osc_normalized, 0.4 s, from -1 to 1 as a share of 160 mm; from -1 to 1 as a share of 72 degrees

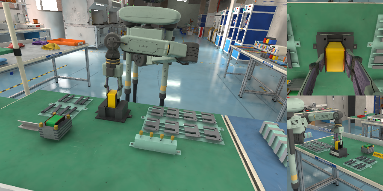R 600 -80 120, 0 0 -100, -1 100 0, 46. Base. Camera 1325 186 466, -90 -14 -42, -18 98 6

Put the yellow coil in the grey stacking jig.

[-0.005, 0.002, -0.012, 0.000, 0.000, 0.000, 0.38, 0.000, 0.000, 0.000]
